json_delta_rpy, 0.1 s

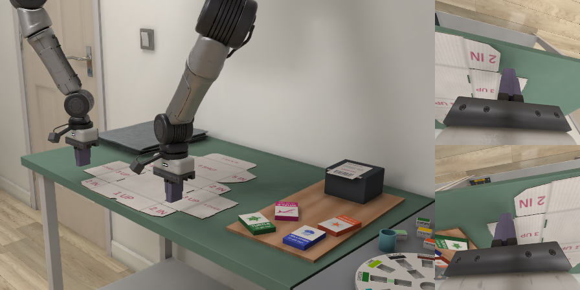R -201 -181 856, 0 1 -100, -2 100 1, 0. L -208 215 856, 0 0 -100, -2 100 0, 0. Base. Camera -997 -1097 1339, 69 67 -28, 70 -72 1

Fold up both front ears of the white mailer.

{"right": {"position": {"x": -0.6, "y": 0.4, "z": -9.4}}, "left": {"position": {"x": -0.3, "y": 0.0, "z": -9.2}}}
